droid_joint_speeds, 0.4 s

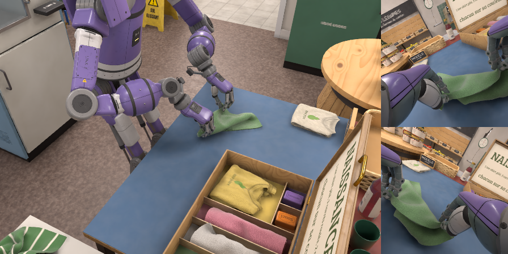R joints 32 49 -49 123 6 -61 66, 416 -138 853, 11 16 -98, 99 1 12, 0, tips 14 46 122, 22 56 126, 4 55 125, -13 49 122. L joints 44 30 -66 117 -3 -76 75, 415 14 851, 12 -15 -98, -99 -1 -12, 0, tips 15 -45 122, 22 -59 125, 3 -57 124, -12 -53 122. Torso joints 490. Base. Camera 787 -1004 1699, -33 67 -66, 89 45 0

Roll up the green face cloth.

[0.23, -0.02, -0.01, 0.15, 0.18, -0.23, -0.08, 1.00, 0.000, 0.000, 0.000, 0.000, 0.000, 0.000, 0.000, 0.000, 0.000, 0.000, 0.000, 0.000, 0.15, 0.15, 0.13, 0.21, 0.27, -0.05, -0.16, 1.00, -0.002, 0.004, 0.004, 0.001, -0.004, 0.003, 0.000, 0.000, 0.000, 0.000, 0.003, 0.000, 0.001, 0.000, 0.000, 0.000]
